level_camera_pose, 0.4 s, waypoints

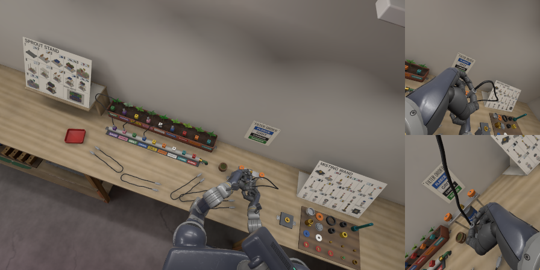R 443 1297 455, -51 31 80, 86 16 48, 1, tips 18 34 105, 18 57 108, 6 43 67, -10 40 59, -21 40 54. L 389 1034 393, 92 39 -4, -5 0 -100, 3, tips 17 -34 107, 19 -57 108, 7 -45 62, -10 -43 56, -22 -41 50. Base. Camera 1471, 13 85 51, 99 -15 0
R611824364449531580586516548001t500500500i500500500m500500500r500500500l500500500 L597758348592539496495500400003t500500500i500500500m500500500r500500500l500500500 B500500500

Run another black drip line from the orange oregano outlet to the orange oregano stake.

R610824364450532580586516548001t502515492i504485490m500500497r500501497l500501498 L596758349592539496495500400000t501493498i501509494l501500501 B499588500
